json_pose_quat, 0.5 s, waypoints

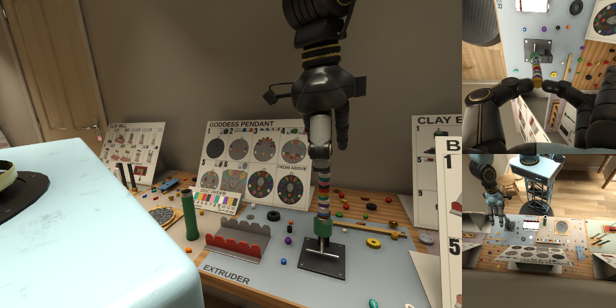R 530 42 1000, 9 -1 -100, 90 42 7, 12, tips 0 -21 158, 30 117 164, 0 15 160, -30 111 168. Camera 153 -163 1141, 59 77 -26, 78 -62 -8
{"arm": {"position": [0.530, 0.042, 1.000], "rotation": [0.041, 0.538, 0.842, 0.018], "gripper": 0.012, "thumb": [0.000, -0.021, 0.158], "index": [0.030, 0.117, 0.164], "middle": [0.000, 0.015, 0.160], "ring": [-0.030, 0.111, 0.168]}}

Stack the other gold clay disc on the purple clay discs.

{"arm": {"position": [0.528, 0.045, 1.011], "gripper": 0.018, "thumb": [0.000, -0.024, 0.158], "index": [0.030, 0.119, 0.163], "middle": [0.000, 0.019, 0.160], "ring": [-0.030, 0.114, 0.165]}}
